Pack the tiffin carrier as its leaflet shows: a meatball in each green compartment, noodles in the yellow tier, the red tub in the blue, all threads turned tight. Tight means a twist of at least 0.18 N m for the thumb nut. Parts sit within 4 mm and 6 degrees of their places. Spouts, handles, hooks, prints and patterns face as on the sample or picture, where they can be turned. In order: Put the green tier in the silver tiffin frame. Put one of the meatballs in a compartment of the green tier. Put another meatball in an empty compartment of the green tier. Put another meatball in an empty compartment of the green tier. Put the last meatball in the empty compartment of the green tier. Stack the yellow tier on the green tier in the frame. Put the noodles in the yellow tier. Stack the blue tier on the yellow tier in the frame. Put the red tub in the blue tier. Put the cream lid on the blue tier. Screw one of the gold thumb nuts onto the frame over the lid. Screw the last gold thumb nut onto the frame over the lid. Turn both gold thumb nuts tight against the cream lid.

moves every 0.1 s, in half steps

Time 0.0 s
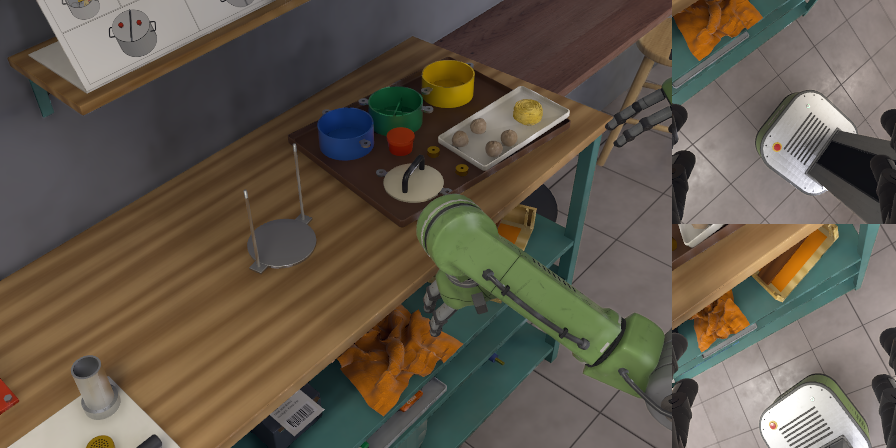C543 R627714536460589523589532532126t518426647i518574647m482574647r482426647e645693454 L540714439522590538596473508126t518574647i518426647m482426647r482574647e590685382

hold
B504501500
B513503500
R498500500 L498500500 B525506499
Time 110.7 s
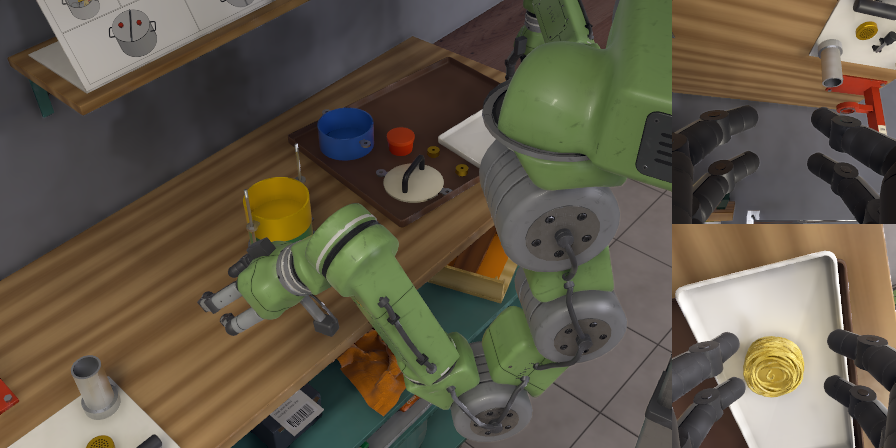C543 R588730600500600500545500411059t518462646i518538646m482537646r482463647e596682525 L458683419437567541446500416036t518526647i518474646m482474646r482526646e536707396

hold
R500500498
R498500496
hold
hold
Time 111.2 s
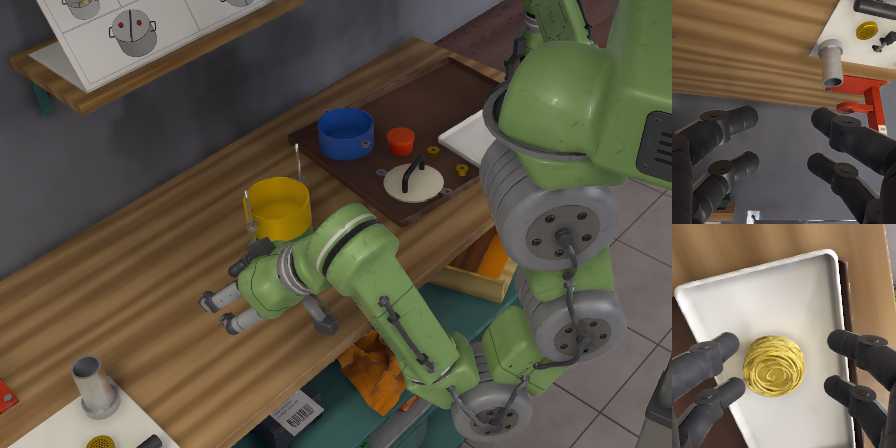C543 R588731600500600500545500411059t518462646i518538646m482537646r482463647e596682524 L458683419437567540446500416036t518526647i518474646m482474646r482526646e536707396

hold
R486498496500490500500
R470498493500480500500
R464498493500476500500
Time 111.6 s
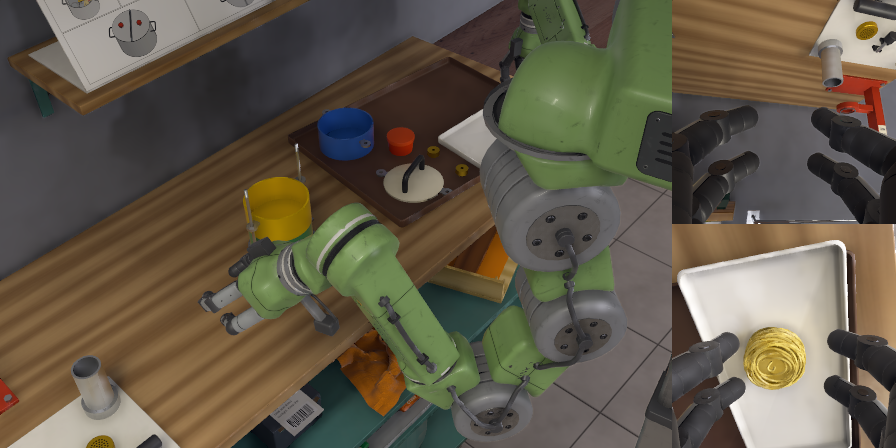C543 R585730599500600500551500414059t518462646i518538646m482537646r482463647e595682524 L458683419437567540446500416036t518526647i518474646m482474646r482526646e536707396

R468500493502478500500
R480498495
R494498496500496500500
hold
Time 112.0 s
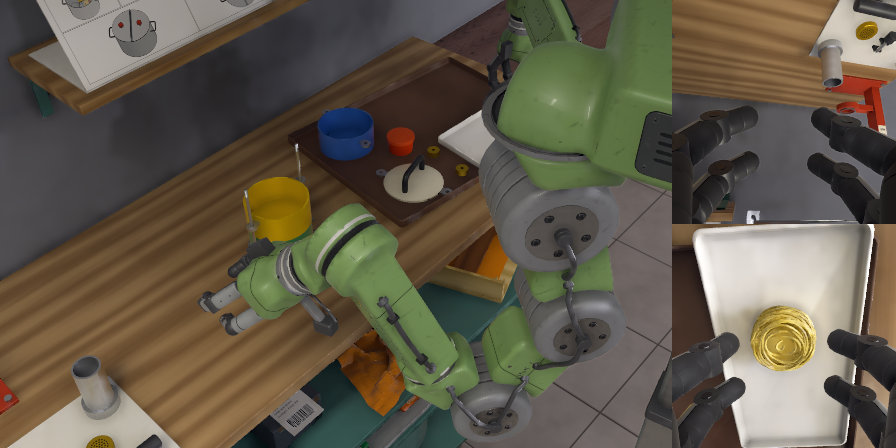C543 R580731598500600500560500420059t518462646i518538646m482537646r482463647e593682523 L457683419437567541446500416036t518526647i518474646m482474646r482526646e536707396

hold
hold
hold
R500514498
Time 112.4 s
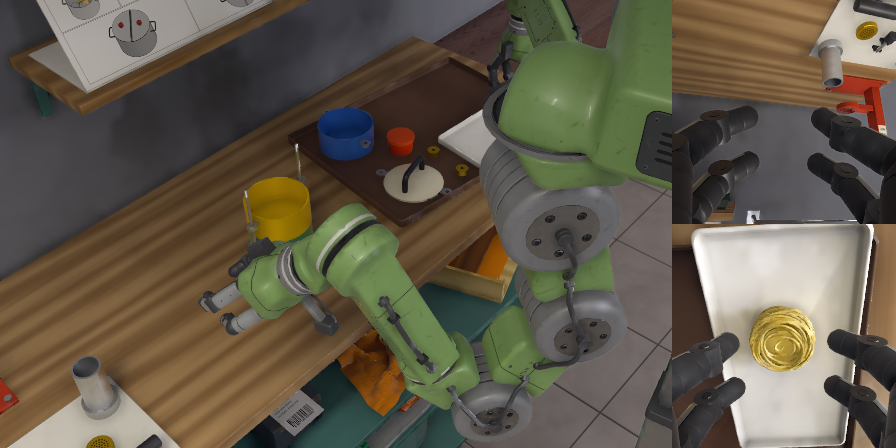C543 R581731598500600500560500420059t518462646i518538646m482537646r482463647e593682524 L458683419437567540446500416036t518526647i518474646m482474646r482526646e536707396

R502528498
R502538498
R502538498
R500532498
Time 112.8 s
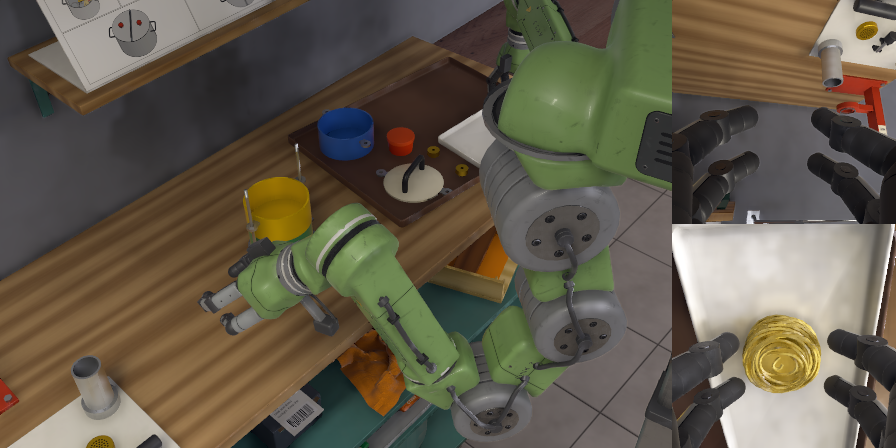C543 R581739598500600500560500420059t518462646i518538646m482537646r482463647e593685523 L458683419437567541446500416036t518526647i518474646m482474646r482526646e536707396

R500520498
R500508498
hold
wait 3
Rt500505500i500495500m500495500r500506500
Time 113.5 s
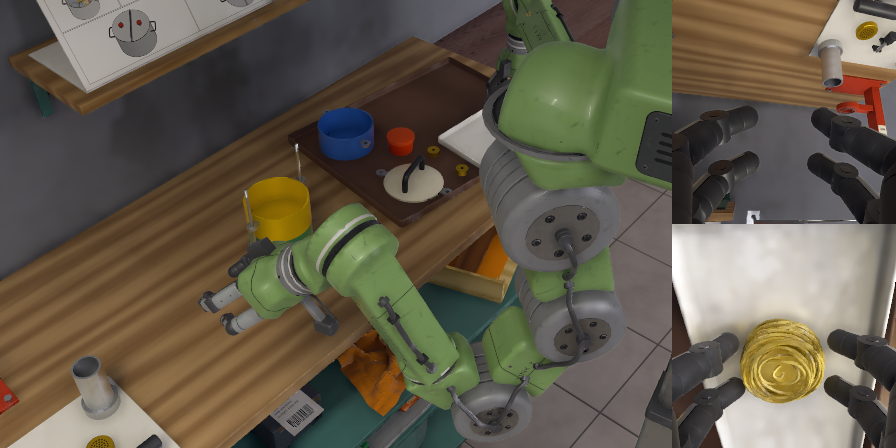C543 R581741598500600500560500420059t518462646i518538646m482537646r482463647e593686523 L458683419437567541446500416036t518526647i518474646m482474646r482526646e536707396

Rt500511500i500489500m500489500r500511500
Rt500512500i500488500m500488500r500512500
Rt500512500i500488500m500489500r500512500
Rt500501499i500497499m500497499r500503499
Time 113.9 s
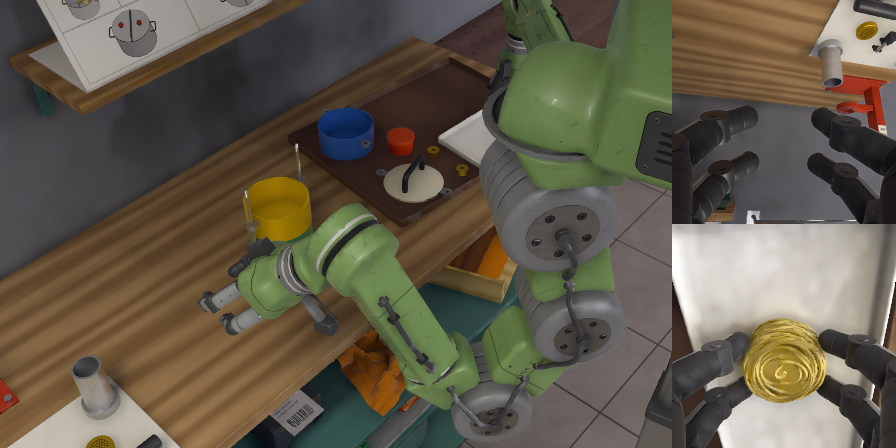C543 R581741598500600500560500420044t518471647i518531647m482531647r482470648e593686523 L458683419437567541446500416036t518526647i518474646m482474646r482526646e536707396

Rt500503498i500494498m500494498r500507498
R498492496
R494472492r500506498
R477456481500494500500
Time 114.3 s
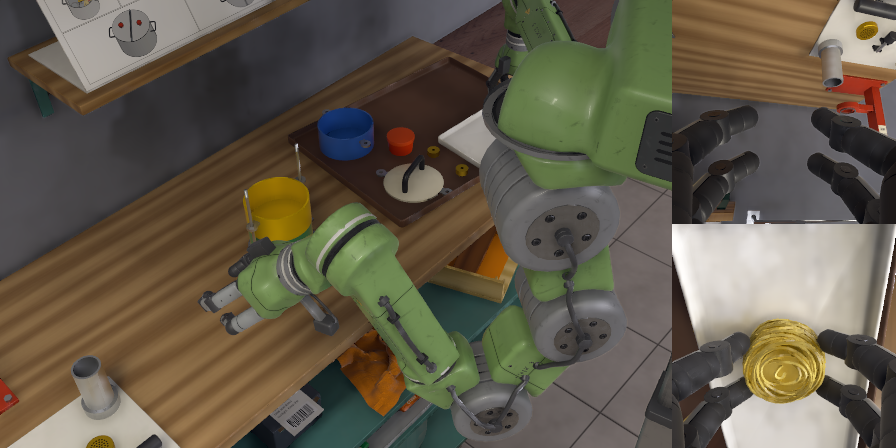C543 R580739598500600500560500420044t518470646i518531646m482530646r482470647e593685522 L458683419437567540446500416036t518526647i518474646m482474646r482526646e536707396

R453450465500486500500
R433454450500480500500
R422460444500478500500
R418464442500476500500
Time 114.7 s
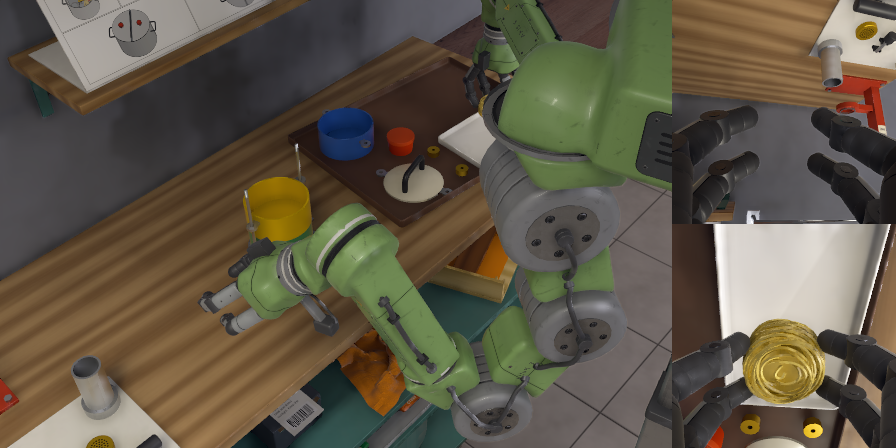C543 R565728587500600501571500430044t518470646i518530646m482530646r482470646e589683517 L457683419437567540446500416036t518526647i518474646m482474646r482526646e536707396

R416464440498476500500
R418464440498478502500
R418466442498478502500
R418466442498476500500
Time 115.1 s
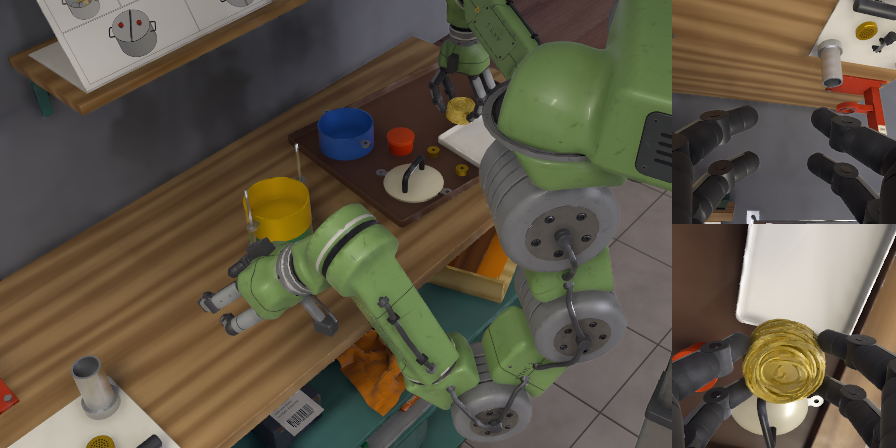C543 R547721575500600500582500443044t518470646i518530646m482530646r482470646e584680511 L457683419437567540446500416036t518526647i518474646m482474646r482526646e536707396

R418466440498476500500
R418464440500478502500
R418464442500478502500
R418464442500476500500
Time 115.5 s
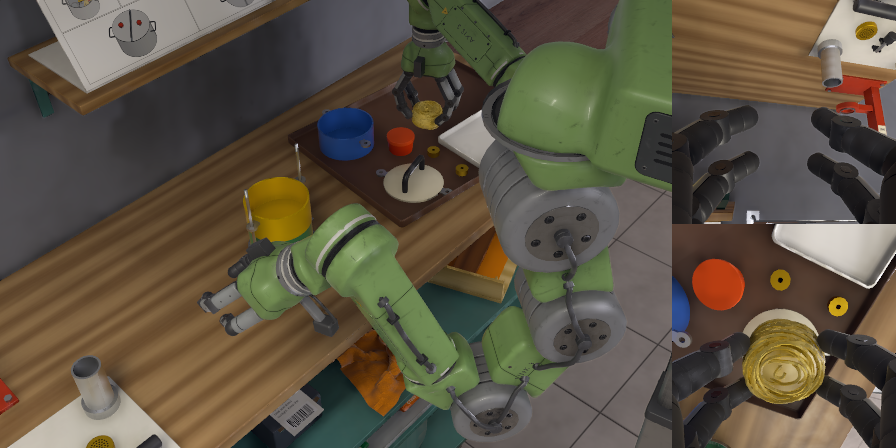C543 R529714562500600501591500458044t518470646i518530646m482530646r482470646e578676507 L457683419437567540446500416036t518526647i518474646m482474646r482526646e536707396

R418466442498476500500
R418466442498478502500
R420464442500478502500
R420464440500478502500
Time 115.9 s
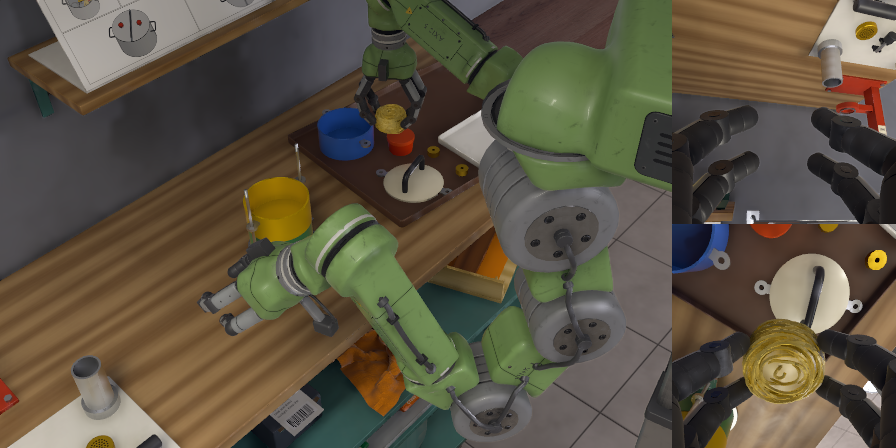C543 R511707550500600501596500474044t518470646i518530646m482530646r482470646e569670505 L457683419437567540446500416036t518526647i518474646m482474646r482526646e536707396

R418464440500478502500
R418466442500476500500
R418464442500476500500
R418466442498478502500
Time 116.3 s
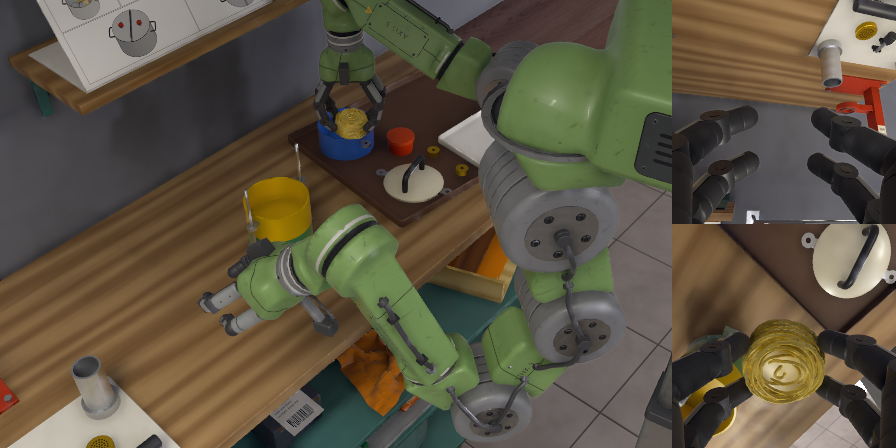C543 R493700537501600500600499491044t518470646i518530646m482530646r482470646e558663503 L457683419437567540446500416036t518526647i518474646m482474646r482526646e536707396

R420470442498478502500
R418476440500476502500
R416484440500476502500
R418500440500478502500
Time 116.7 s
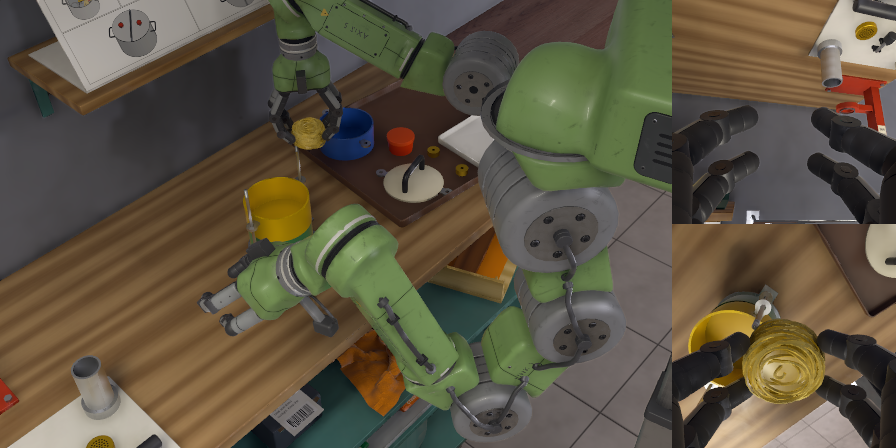C543 R475696524501600500600499508044t518470646i518530646m482530646r482470646e545657500 L457683419437567540446500416036t518526647i518474646m482474646r482526646e536707396

R422522442500478502500
R433546452500478504500
R451570467500478504500
R473576481500482502500
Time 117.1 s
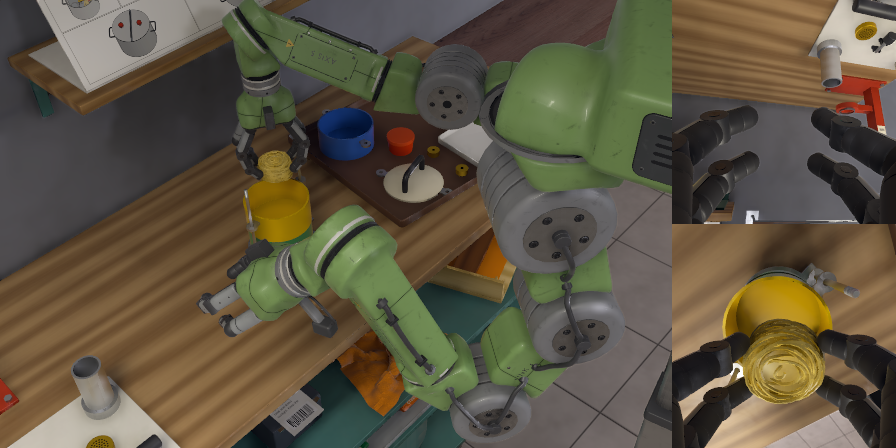C543 R461707515501600500597499524044t518470646i518530646m482530646r482470646e535659496 L457683419437567541446500416036t518526647i518474646m482474646r482526646e536707396

R490562492500486502500
R500538500500492504500
R504518502
hold
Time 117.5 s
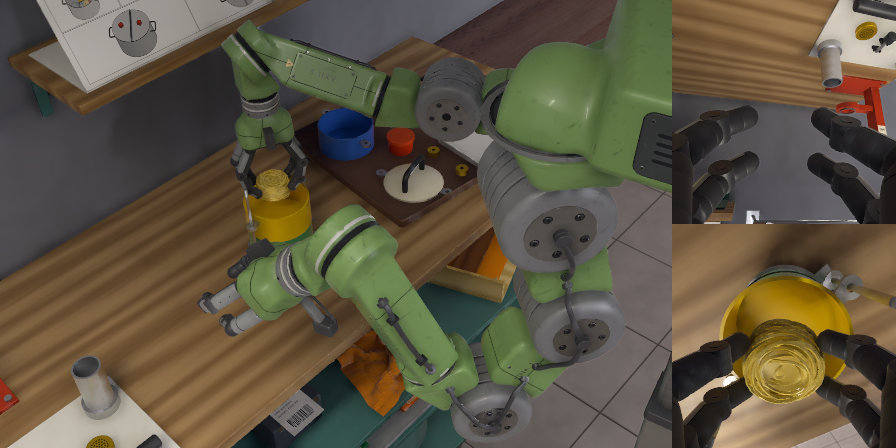C543 R460714514500600500596500529044t518470646i518530646m482530646r482470646e534664496 L457683419437567541446500416036t518526647i518474646m482474646r482526646e536707396

hold
hold
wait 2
R506498502
R508498502
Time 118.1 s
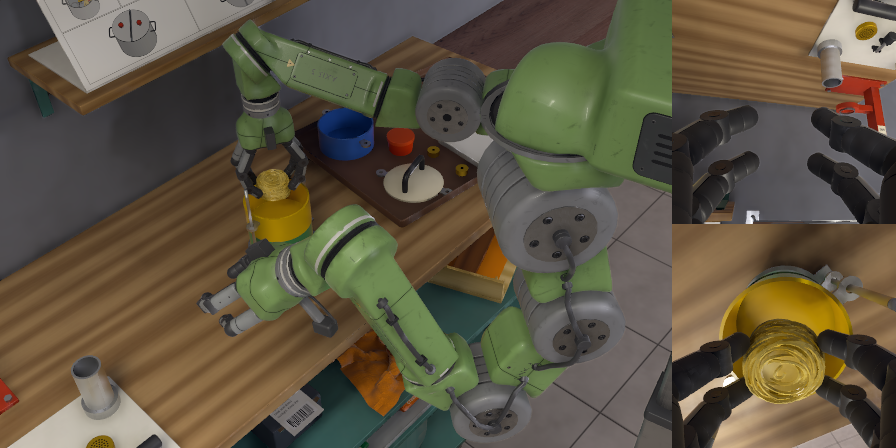C543 R461714515500600500596500528044t518470646i518530646m482530646r482470646e534665496 L457683419437567541446500416036t518526647i518474646m482474646r482526646e536707396

hold
hold
Re500466502
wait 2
R502516500
R504534500
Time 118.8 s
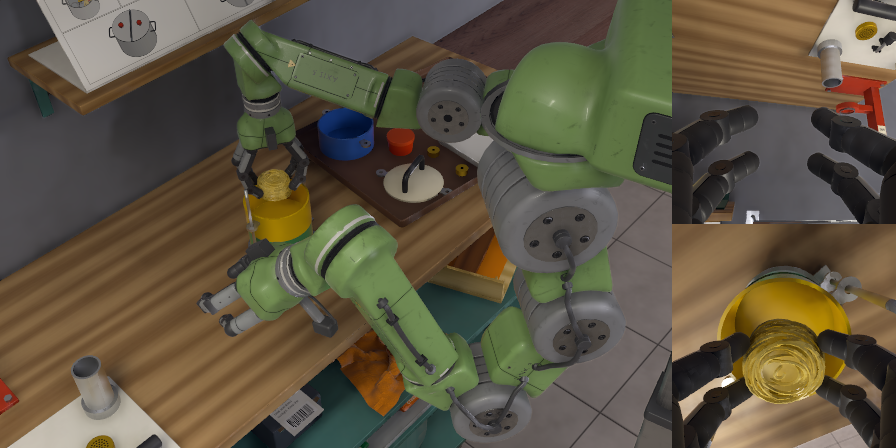C543 R461715515500600500596500529044t518470646i518530646m482530646r482470646e535666496 L457683419437567541446500416036t518526647i518474646m482474646r482526646e536707396

R504544500
R502542500
R502534500
R504524500
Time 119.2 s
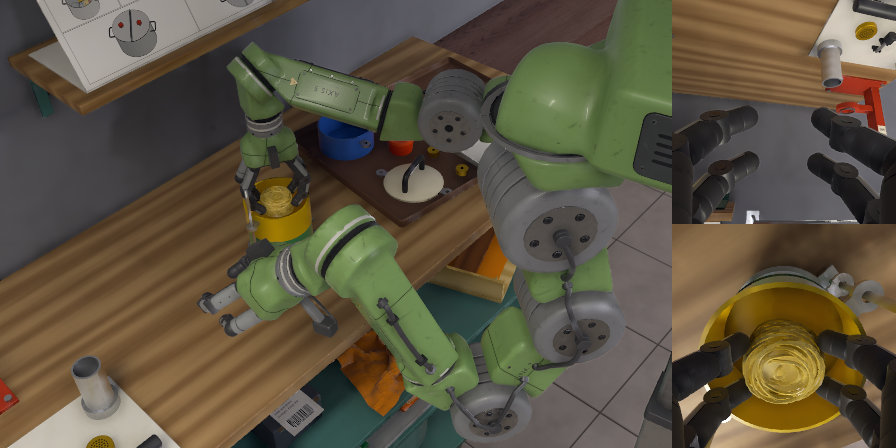C543 R461724515500600500596500528044t518470646i518530646m482530646r482470646e535670496 L457683419437567541446500416036t518526647i518474646m482474646r482526646e536707396

hold
hold
R504500500
hold
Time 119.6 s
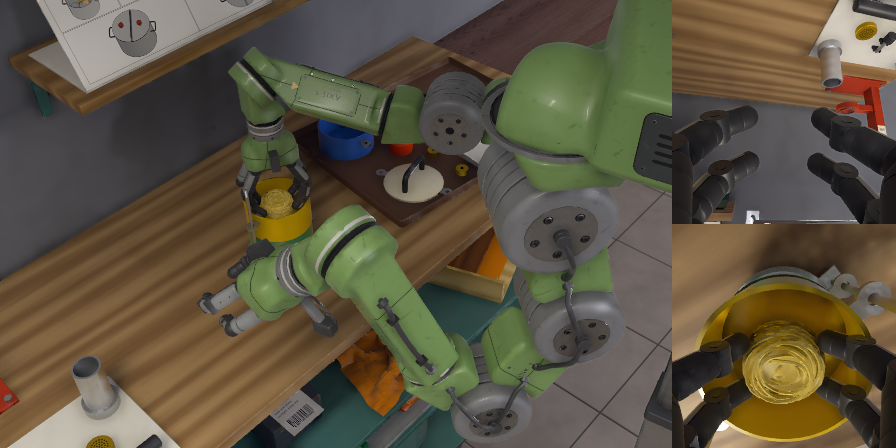C543 R461725515500600500596500528044t518470646i518530646m482530646r482470646e536671496 L457683419437567541446500416036t518526647i518474646m482474646r482526646e536707396

Rt500502500i500497500m500497500r500503500
Rt500501500i500499500m500499500r500501500
Rt500499500i500501500m500501500r500499500
Rt500498500i500502500m500502500r500498500
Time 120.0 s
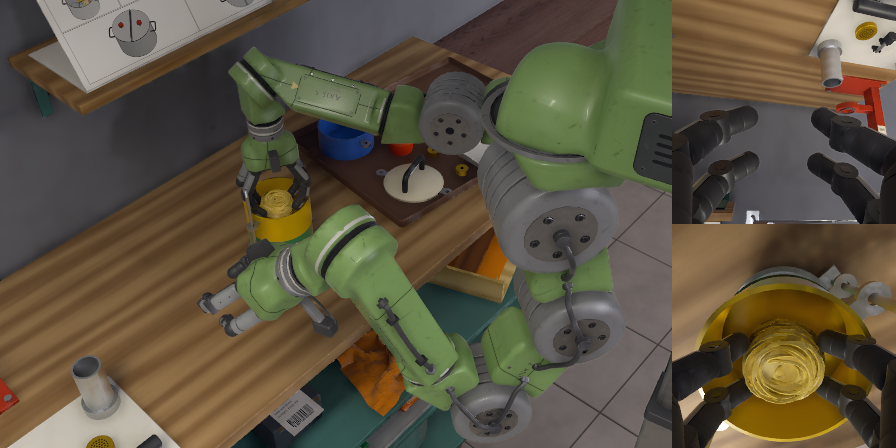C543 R461725515500600500596500528045t518469646i518530646m482530646r482470647e536671496 L457683419437567541446500416036t518526647i518474646m482474646r482526646e536707396

Rt500498500i500503500m500503500r500497500
hold
hold
Ri500503500
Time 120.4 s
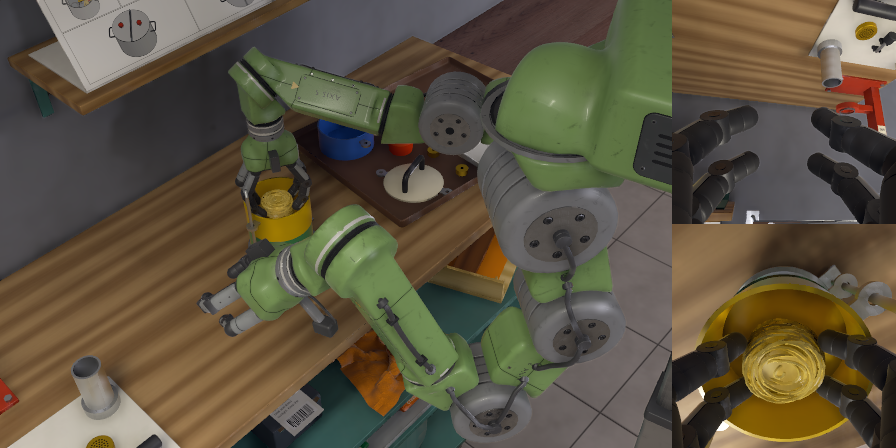C543 R461725515500600500596500528047t518468646i518531646m482531646r482470647e536671496 L457683419437567541446500416036t518526647i518474646m482474646r482526646e536707396

R504494500500498500500m500503500r500496500
R502482500i500504500m500504500
R502472500r500496500
R502468500i500501500
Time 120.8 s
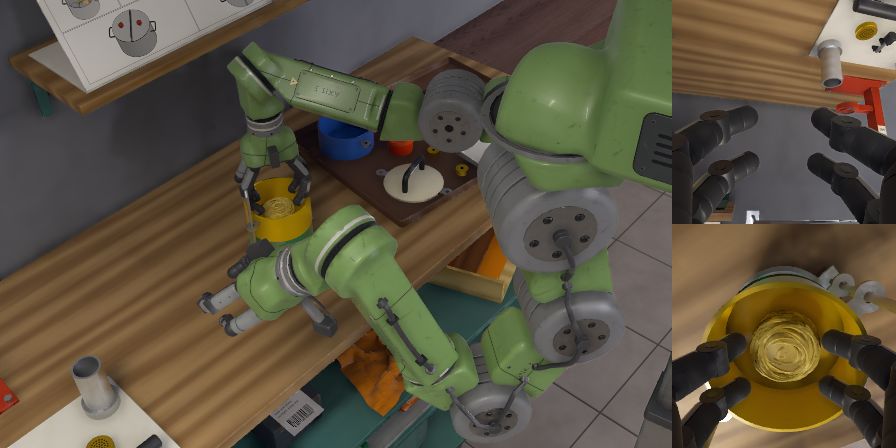C543 R461722515500600500596500529050t518468646i518534646m482534646r482467647e535669496 L457683419437567541446500416036t518526647i518474646m482474646r482526646e536707396

R504476500t500499500m500501500r500499500
Rm500499500
R502496500m500499500
hold
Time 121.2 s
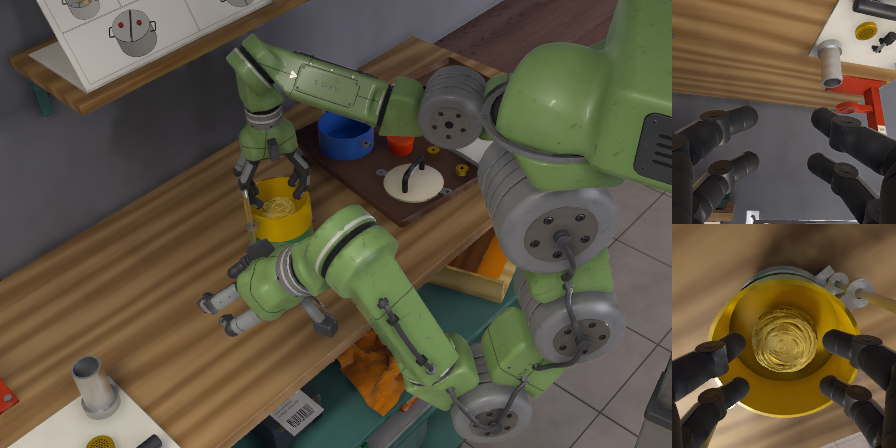C543 R461720515500600500596500529051t518467646i518534646m482534646r482466647e535668496 L457683419437567541446500416036t518526647i518474646m482474646r482526646e536707396

hold
R504480500t500504500i500495500m500495500r500505500
R504456500500502500500t500510500i500490500m500490500r500511500
R504430500504506500500t500511500i500488500m500488500r500512500
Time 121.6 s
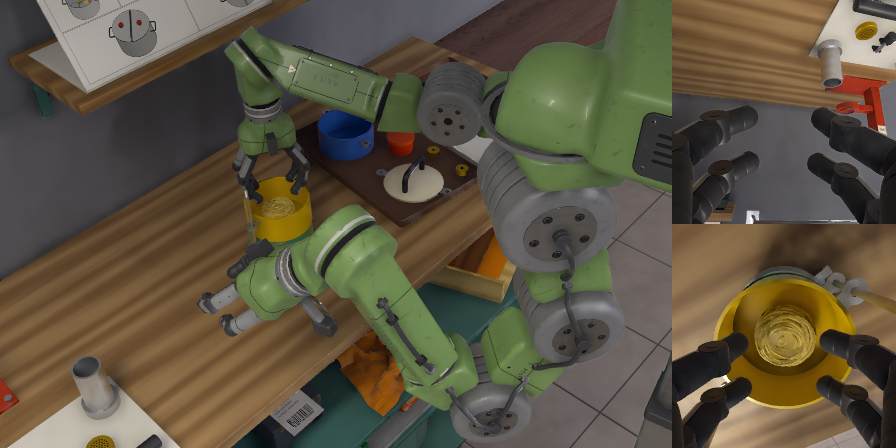C543 R461715515500600500596500529044t518471646i518531646m482530646r482470647e535666496 L457683419437567541446500416036t518526647i518474646m482474646r482526646e536707396

R504410498506510498500t500511500i500489500m500488500r500512500
R502398498508512496500i500492500m500493500r500507500
R502394500508512496500t500508497i500488496m500488496r500513496
R502394500508512498500t500501500i500499500m500499500r500502500
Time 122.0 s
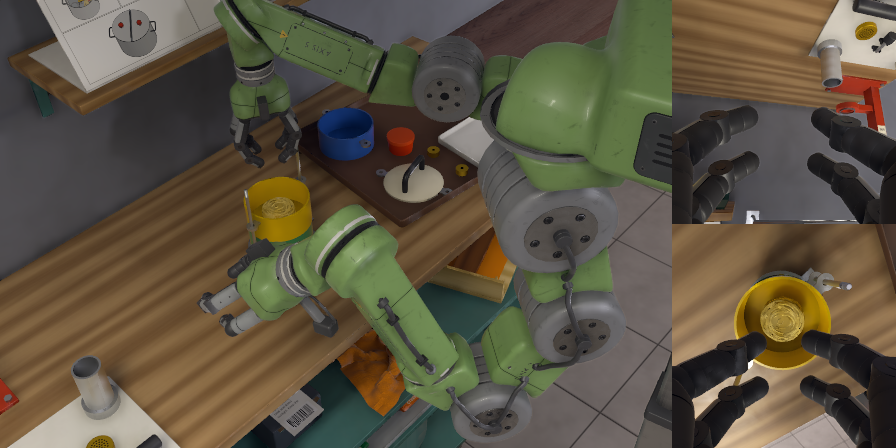C543 R461695515502600505598497521020t518482646i518518646m482518646r482482646e533653495 L457683419437567541446500416036t518526647i518474646m482474646r482526646e536707396

R502392500508512498500t500501500i500498500m500498500r500502500
R504392500510512496500t500511496i500484494m500484494r500516493
R508402504510512498500t500500501i500501501m500501501r500500501
R519446525508512498500t500504499i500494498m500493498r500507498
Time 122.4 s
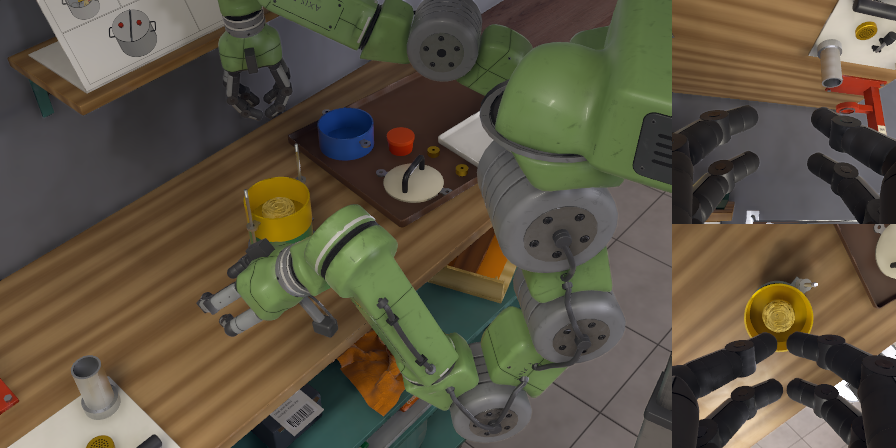C543 R461673515504599512599495512003t518489643i518508643m482508643r482493642e531635493 L457683419437567541446500416036t518526647i518474646m482474646r482526646e536707396

R533496547508512498500t500511496i500485493m500484493r500515493
R540544559508514498500t500498501i500504502m500505502r500494502
R540572559510512498500t500494503i500508504
R538582557510512498500
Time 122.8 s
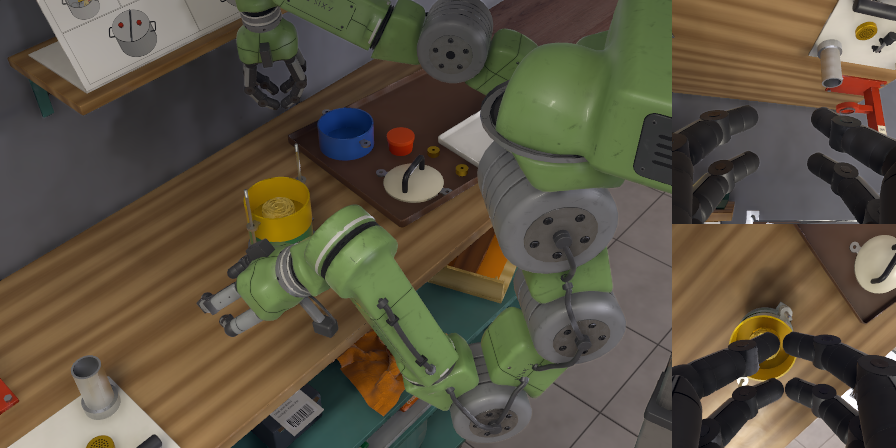C543 R468679526506598518600494502007t518488645i518510644m482511645r482489645e535642496 L457683419437567541446500416036t518526647i518474646m482474646r482526646e536707396

R538582555510512500500
R538580555510512500500
R540578557510512500500
R542576561510512500500
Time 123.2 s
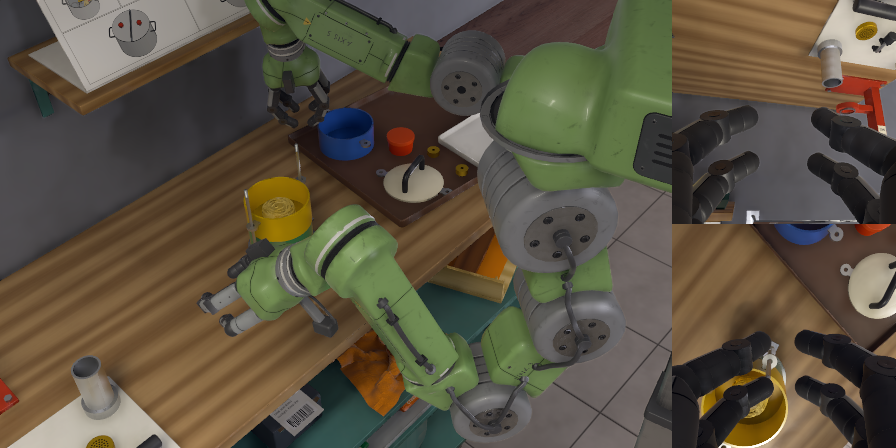C543 R476697538508597524600494493015t518484647i518515646m482516646r482484646e541658500 L457683419437567541446500416036t518526647i518474646m482474646r482526646e536707396

R544574565510512500500
R544568565510512500500
R546564567510512500500
R548560571510512500500
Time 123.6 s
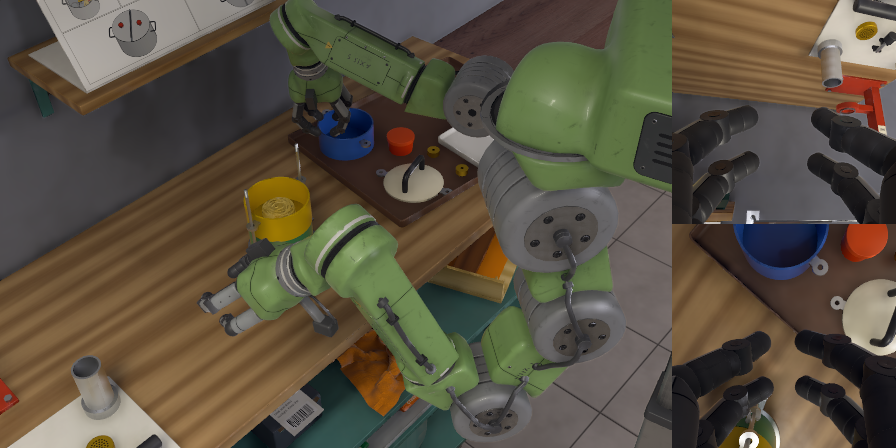C543 R485712553510595529598495483015t518484647i518515646m482516646r482484646e547670503 L457683419437567541446500416036t518526647i518474646m482474646r482526646e536707396

R550554575510512502500
R552546578510510502500
R554540580510510502500
R554530580510510502500
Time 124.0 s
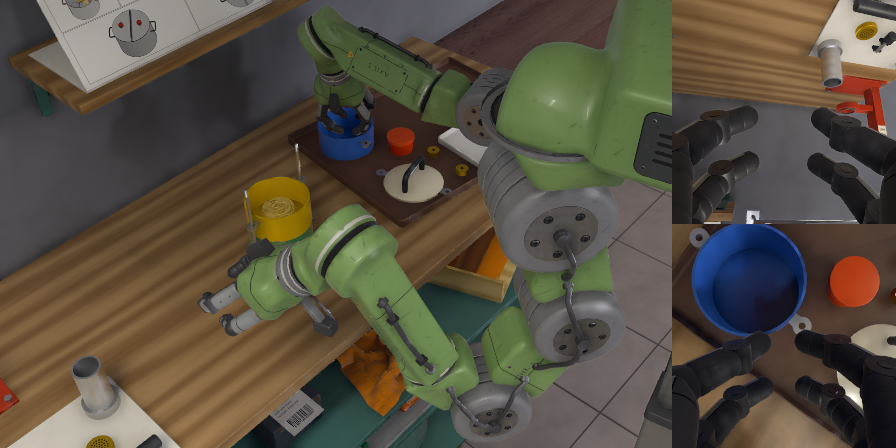C543 R495722570512593535597497475015t518484647i518515646m482516646r482484646e553678508 L457683419437567541446500416036t518526647i518474646m482474646r482526646e536707396

R552520578510510502500
R540510561510508500500
R529502541506506500500
R515498518
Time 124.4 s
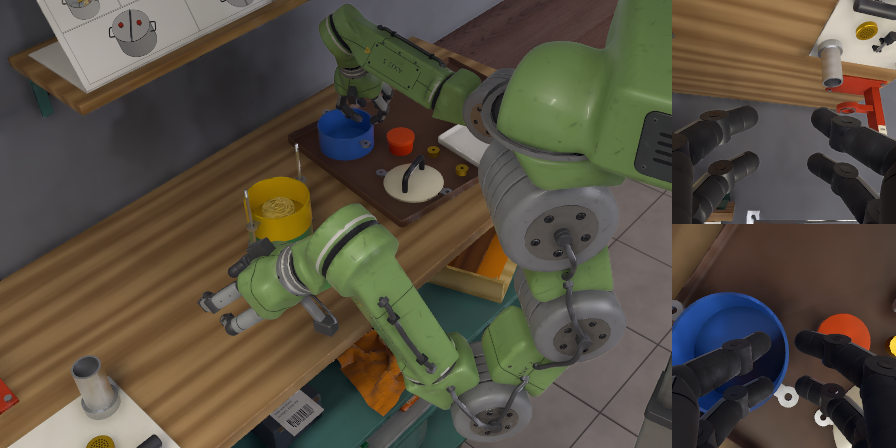C543 R504726583513591539595499469015t518484647i518515646m482516646r482484646e556680513 L457683419437567541446500416036t518526647i518474646m482474646r482526646e536707396

R506498506
R502498498502500500500
R500498498
hold
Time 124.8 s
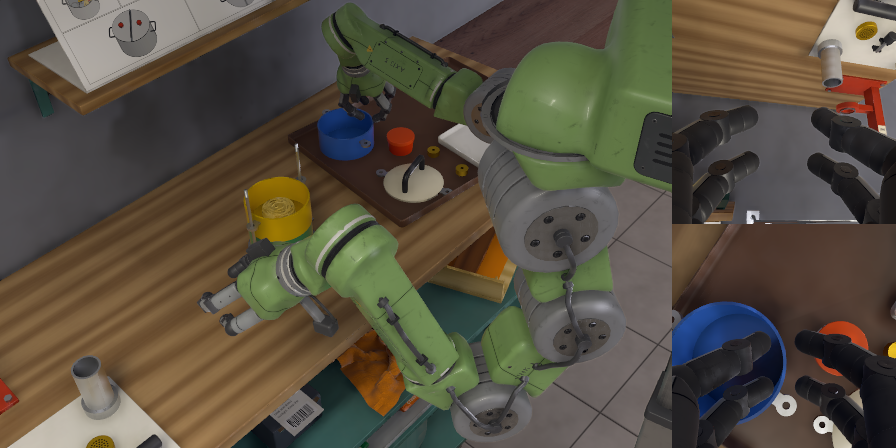C543 R504725584513591540595500468015t518484647i518515646m482516646r482484646e557680513 L457683419437567541446500416036t518526647i518474646m482474646r482526646e536707396

R502500498
R502512498
R502526498
R502536498
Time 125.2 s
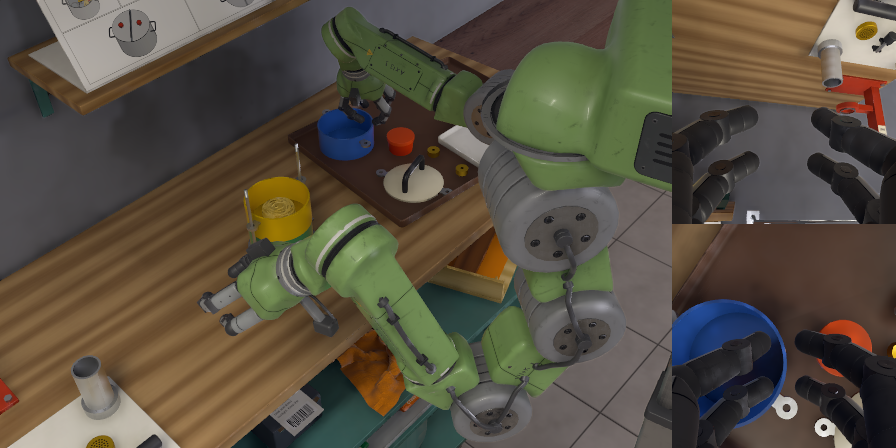C543 R504728584514591540595500468015t518484647i518515646m482516646r482484646e557681513 L457683419437567541446500416036t518526647i518474646m482474646r482526646e536707396

R502540498
R502540500
R502536500
R502528498
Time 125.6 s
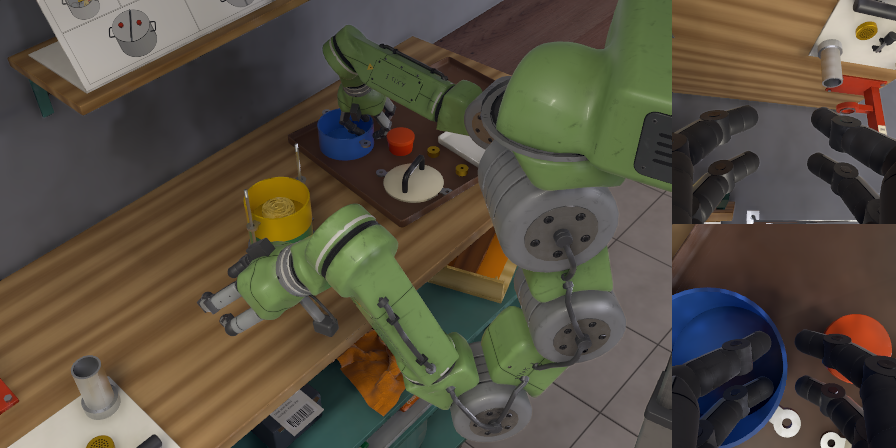C543 R504737584514591540595500468015t518484647i518515646m482516646r482484646e557684512 L457683419437567541446500416036t518526647i518474646m482474646r482526646e536707396

R502518498
R502508498
hold
R502500498
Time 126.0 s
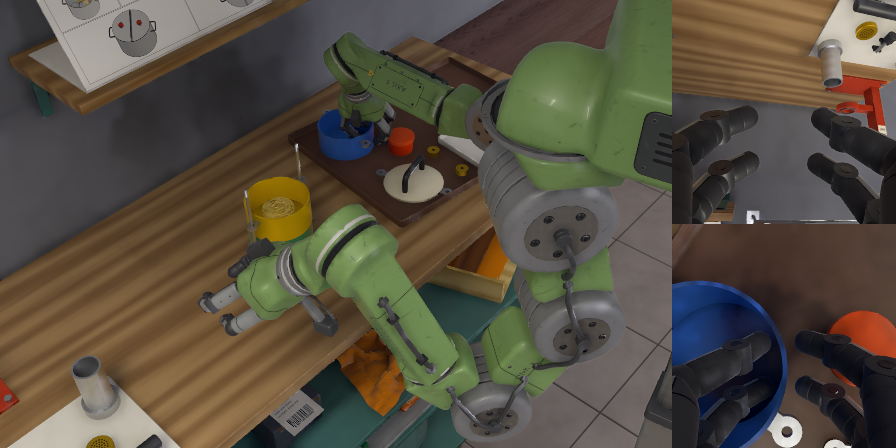C543 R504740584513591540595500468015t518484647i518515646m482516646r482484646e557685512 L457683419437567541446500416036t518526647i518474646m482474646r482526646e536707396

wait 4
R500498498
hold
hold
hold
Rt500506500i500495500m500496500r500504500
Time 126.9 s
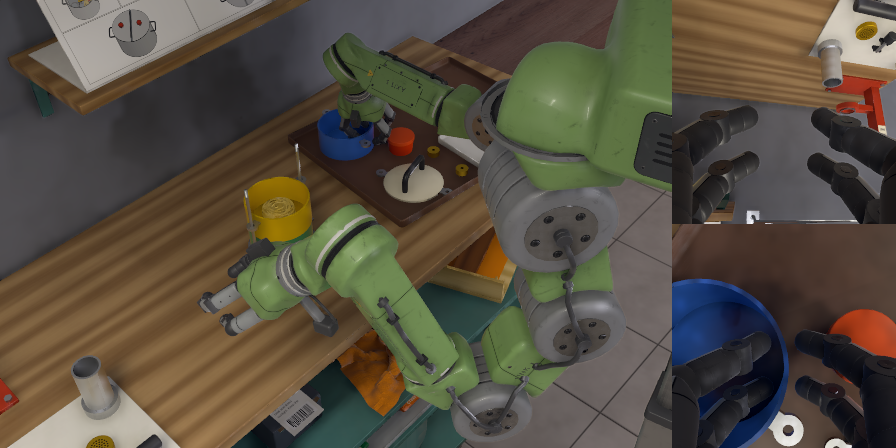C543 R504740584513591540595500468015t518484647i518515646m482516646r482484646e557685512 L457683419437567541446500416036t518526647i518474646m482474646r482526646e536707396

hold
Rt500506500i500495500m500496500r500504500
Rt500506500i500495500m500496500r500504500
Rt500505500i500495500m500496500r500504500
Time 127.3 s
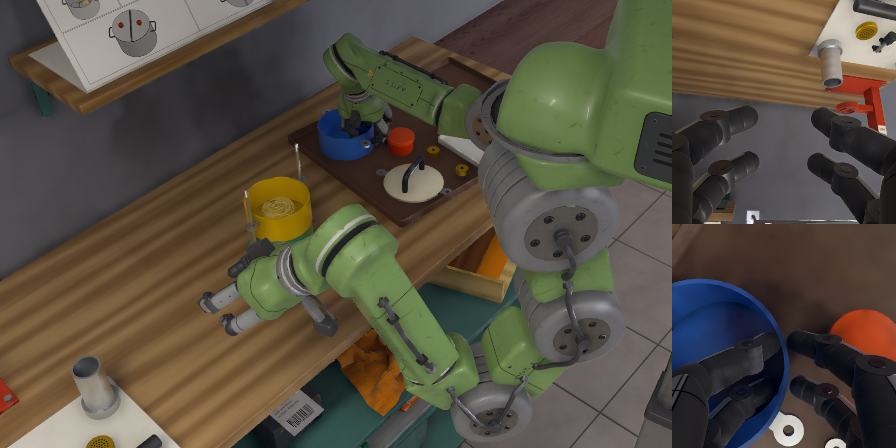C543 R504740584513591540595500468002t518492647i518510647m482511646r482489646e557685512 L457683419437567541446500416036t518526647i518474646m482474646r482526646e536707396

Rt500505500i500495500m500496500r500504500
R502488498t500501499i500500499m500495500r500505500
R502470498498498500500i500500499m500495500r500505500
R502442500494486500500t500503499i500497499m500499500r500501500
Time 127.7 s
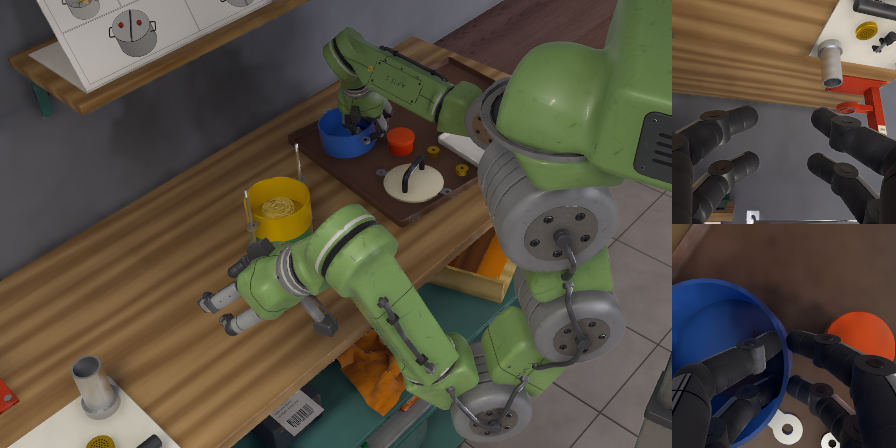C543 R504736584513591539595499470001t518492647i518509647m482508647r482492647e557684512 L457683419437567541446500416036t518526647i518474646m482474646r482526646e536707396

R504414500488468498500t500513494i500482492m500485492r500514492
R506398494484456496500t500523488i500469483m500472482r500529482
R506392484482452495500t500529482i500462474m500463474r500538472
R509396468482450497500t501528482m500465475r500536474
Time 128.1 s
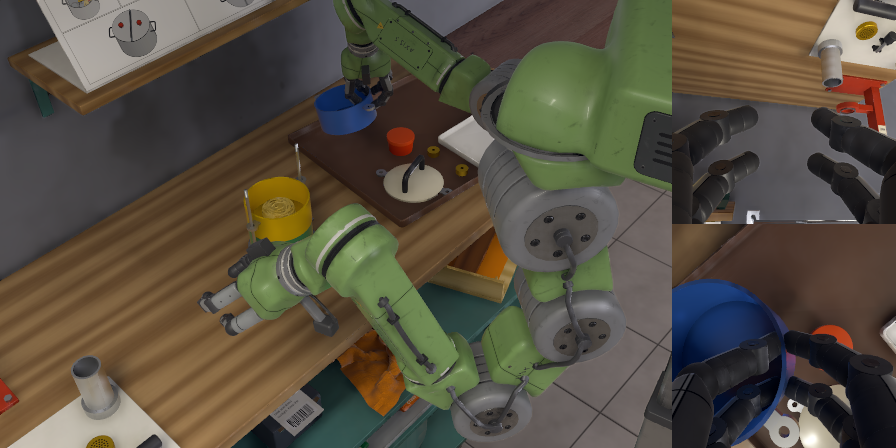C543 R504715581504595531600495502000t518495647i518506646m482506645r482494645e559677514 L457683419437567541446500416036t518526647i518474646m482474646r482526646e536707396

R511404450484448500500r500535476
R510416432486448502500
R506426418486448502500t501527483
R501436410488446502500
